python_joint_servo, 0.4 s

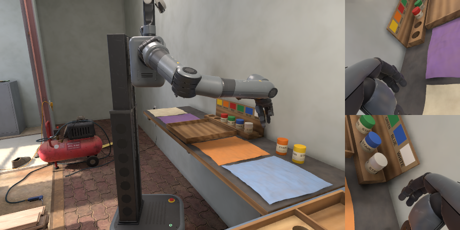R joints 33 60 -38 84 -96 48 130, 608 -218 924, 21 -13 -97, 50 86 0, 60, tips 17 8 124, 27 85 125, 6 85 125, -13 40 66. L joints 42 141 -120 126 27 29 27, 220 519 936, 5 8 -100, -89 46 -1, 54, tips 17 -12 124, 27 -82 125, 6 -82 125, -13 -40 67. Torso joints 710. Base. Camera 190 -1204 1218, -2 97 -25, 100 2 -1
right.servo_j([0.578, 1.042, -0.659, 1.471, -1.683, 0.846, 2.276])
right.gripper.move(0.060)
right.move_thumb(0.017, 0.008, 0.124)
right.move_index(0.027, 0.085, 0.125)
right.move_middle(0.006, 0.085, 0.125)
right.move_ring(-0.013, 0.040, 0.066)
left.servo_j([0.739, 2.456, -2.089, 2.197, 0.465, 0.498, 0.475])
left.gripper.move(0.054)
left.move_thumb(0.017, -0.012, 0.124)
left.move_index(0.027, -0.082, 0.125)
left.move_middle(0.006, -0.082, 0.125)
left.move_ring(-0.013, -0.040, 0.067)
torso.move(0.710)
base.move(0.000, 0.000, 0.000)

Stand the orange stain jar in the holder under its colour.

right.servo_j([0.599, 0.994, -0.628, 1.215, -1.604, 0.835, 2.113])
left.move_index(0.027, -0.083, 0.125)
